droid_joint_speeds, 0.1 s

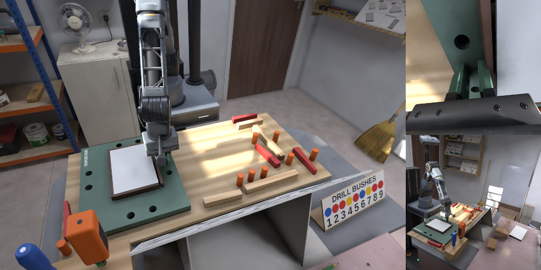R joints 16 21 126 0 33 -16, 404 -97 897, 0 0 -100, 0 -100 0, 18. Torso joints 505. Base. Camera 932 -168 1420, -72 28 -63, 35 94 1

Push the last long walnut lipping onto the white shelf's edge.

[0.04, 0.03, -0.03, 0.00, 0.01, -0.03, 0.81, 0.000, 0.000, 0.000, 0.00]
